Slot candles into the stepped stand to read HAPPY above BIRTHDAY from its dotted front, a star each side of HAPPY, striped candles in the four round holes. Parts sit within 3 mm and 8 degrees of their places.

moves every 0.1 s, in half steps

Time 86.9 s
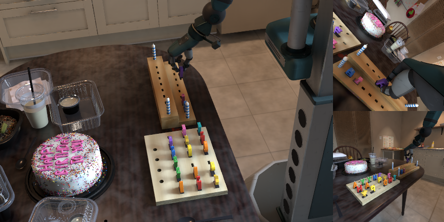C539 R498719574496599514401498484001t515533624i516556625m507544572e570589574

R500498500
hold
hold
R496530498497502492500
R493560497496504485500
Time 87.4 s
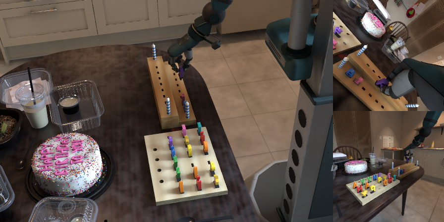C539 R498720574498599513401500485001t515533624i516556625m507544572e569590574

R493576497495504487500
R496570498499502493500
R502546501
R502520501
hold
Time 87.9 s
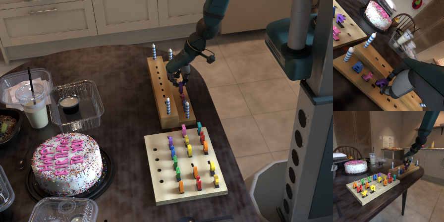C539 R497735574505599512401506487001t515533624i516556625m507544572e559600574

hold
hold
R500500500
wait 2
R501506498
R501512498
R501514498
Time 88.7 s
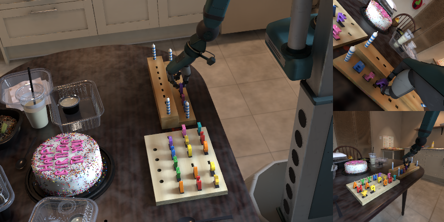C539 R498736574504599512401506487001t515533624i516556625m507544572e558601574

R501514498
R501518498
R500522500
R500520500
R502514501
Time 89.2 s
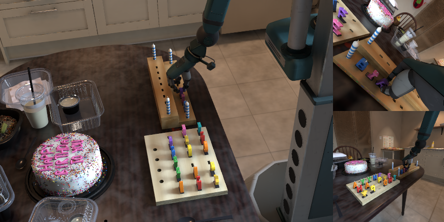C539 R498741573505599512401506486001t515533624i516556625m507544572e555604574

hold
R500502500
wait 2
Ri500499500
Rt500501500i500499500
Rt500499500i500501500
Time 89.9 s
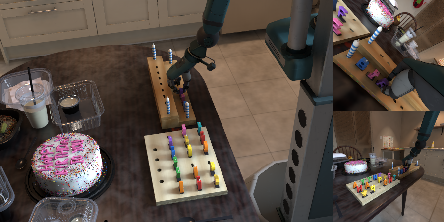C539 R498741573504599512401506486002t515533624i516556625m507544572e555605574

Rt500497500i500503500
Rt500495500i499505500
hold
Rt500499500i499505500m500500501
Rm500500502
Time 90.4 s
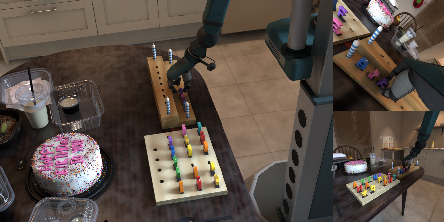C539 R498742573504599512401506486009t515529624i515561625m507544572e555605574

R502494501i500503500
R502470501
R504444497500500500500i500502500
R511424481497500501500
R520422461495500502500
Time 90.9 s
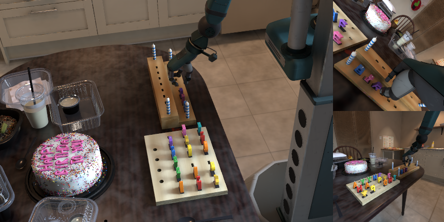C539 R499732572504599511401506486009t515529624i516563625m507544574e561597573

R531446433489500504500m500499501
R539480412487498505500
R538498414487498505500
R531502429488498503500
R519500456
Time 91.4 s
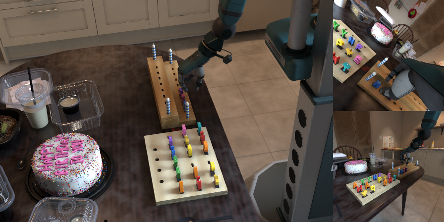C539 R508725552500600501401500485009t515529624i515564625m507543575e568591565

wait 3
R501500498
hold
hold
R501500498
hold
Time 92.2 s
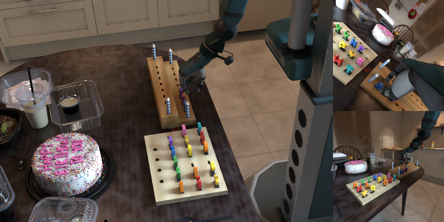C539 R508725551500600500401500485009t515529624i515564625m507543575e569591564

hold
hold
B496500500
B484500500
B468500500
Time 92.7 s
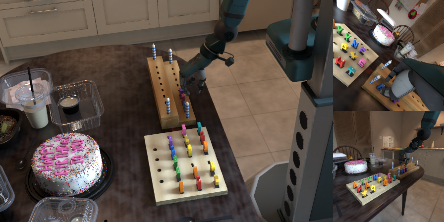C539 R509725548500600499401500485009t515529624i515564625m507543575e569591562

B454500500
B449500501
B451500501
R499500502 B460500500
B475500500
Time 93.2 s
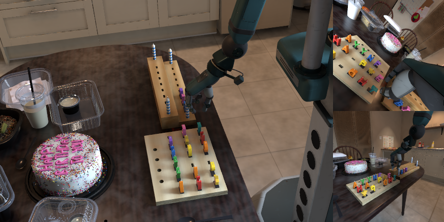C539 R512725524500600500401500485009t515529624i515564625m507543575e573591539

hold
hold
hold
hold
hold
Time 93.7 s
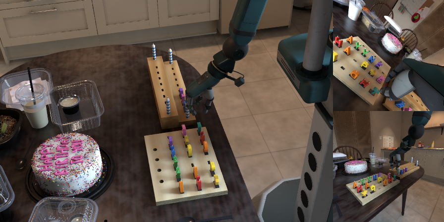C539 R513725523500600500401500485009t515529624i515564625m507543575e573591536

hold
hold
hold
R500516504
R498536508502500501500
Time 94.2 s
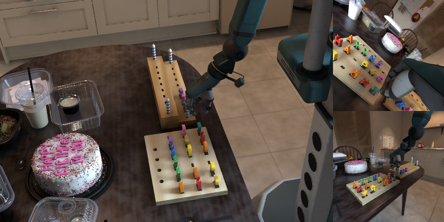C539 R513727523500600500401500485009t515529624i515564625m507543575e572592536

R498556508
R499566506
R501562503
R501548503
R500528500
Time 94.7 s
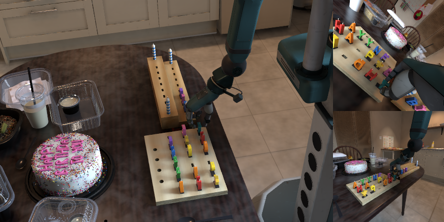C539 R512741524500600501401500485009t515529624i515564625m507543575e562603535

R500512500
hold
hold
R502500501
hold
R500500500
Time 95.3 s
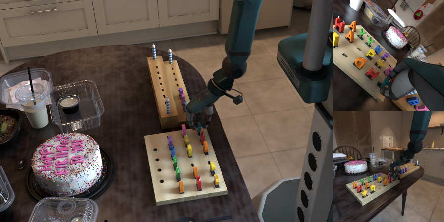C539 R512742524500600501401500485009t515529624i515564625m507543575e561604535

hold
R500500500
hold
Rt500505500i500496500
R501500498
hold
Rt500504500i500496500
Rt500504500i500496500
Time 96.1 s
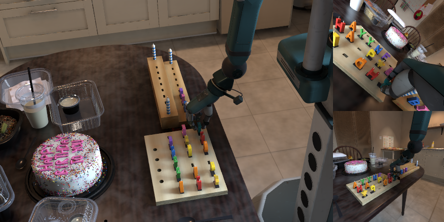C539 R512743524500600501401500485002t515534624i516560625m507543575e561604535

Rt500504500i500496500
R503492499t500501500i500499500
R503480499t500501499i500499499m500500498
R500462500
R500444500t501503499i501497499m500500498
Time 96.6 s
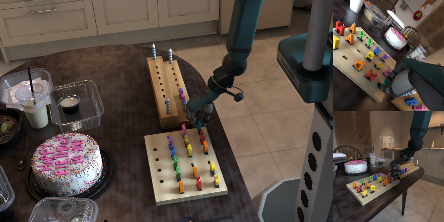C539 R513740524500600501401500485000t515535624i516558625m507543574e563601535

R494428499m500500498
R486418498501498498500i500497500
R478422496
R471438495502500496500
R473462496
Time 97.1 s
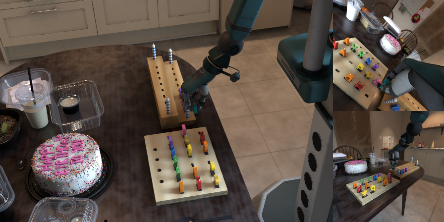C539 R509721524500600501401501484000t515536624i516558626m507543571e575589537

R486482498501500498500
R496496498
hold
hold
B503500500
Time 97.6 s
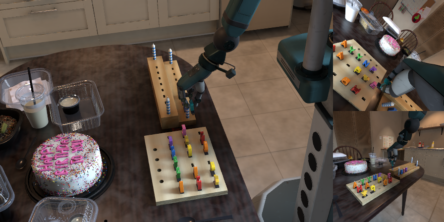C539 R506718523502600501401502484000t515536624i516558626m507543571e576588537

B512500500
B525500500
B539500500
B550500500
B558500500
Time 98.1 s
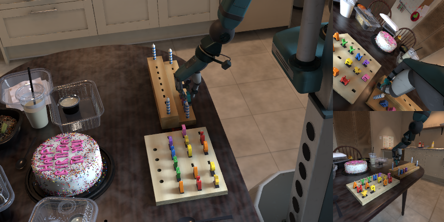C539 R504718538502600501401502484000t515536624i516558626m507543571e574588552

B563500500
B566500500
B565500500
B560500500
B553500500
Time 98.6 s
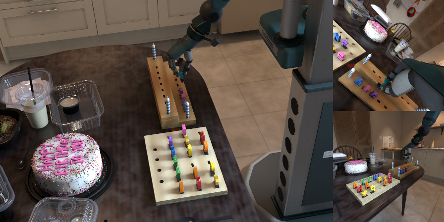C539 R499718570502600501401502484000t515536624i516558626m507543571e569588584

B543500500
B531500500
B517500500
hold
hold
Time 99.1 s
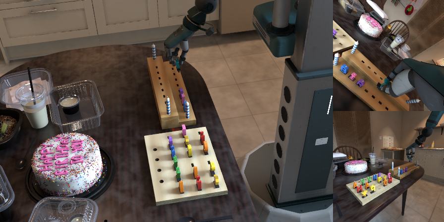C539 R496718584502600501401502484000t515536624i516558626m507543571e566588598

hold
hold
R504514497497500505500
R507532490497500512500
R508552488496500514500
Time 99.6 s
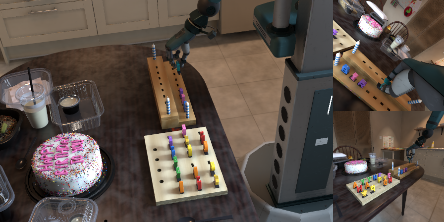C539 R497721582498600500401498484000t515536624i516558626m507543571e564590597

R505564489496500514500
R503560493
R502546496
R501526498499500502500
R503512499
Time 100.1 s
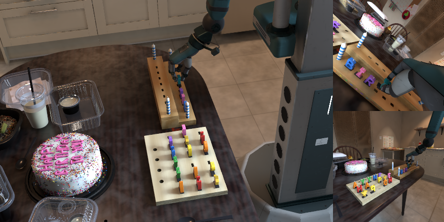C539 R497733581492600498402492484000t515536624i516558626m507543571e555599594

R502504501
hold
R500500500
hold
R500500500
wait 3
R501502503
R499506506
